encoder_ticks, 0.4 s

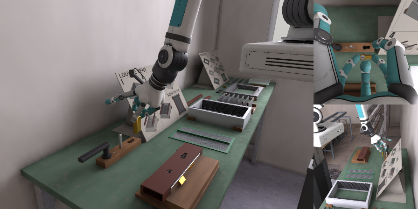R joints -49 43 123 -122 23 -58, 462 329 136, 53 9 -84, -57 -70 -44, 88, tips 0 -113 133, 37 -12 147, 15 17 148, 12 -17 93, -21 -9 148. Torso joints 883. Base. Camera -66 808 423, 63 -70 -32, -74 -67 1
1494,2536,3450,663,2315,1387,88,0,-113,133,37,-12,147,15,17,148,12,-17,93,-21,-9,148,883,0,0,2048

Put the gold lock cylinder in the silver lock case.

1344,2495,3579,676,2427,1536,74,0,-113,134,38,-12,147,5,8,142,12,-17,94,-9,-3,142,883,0,0,2048
